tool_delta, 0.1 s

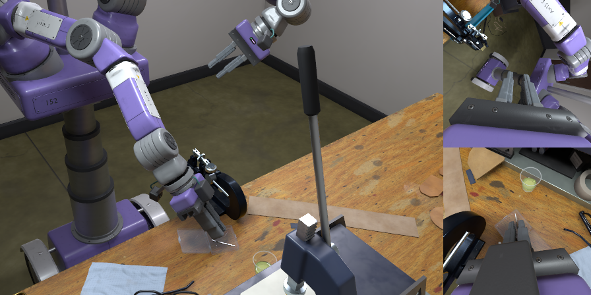R 17 725 706, 58 77 -25, -27 -10 -96, 9. L 8 477 993, -75 66 -10, -65 -70 29, 20. Camera 765, 2 58 81, 100 -4 0

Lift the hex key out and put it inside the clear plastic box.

R509502488500500500501 L500500500
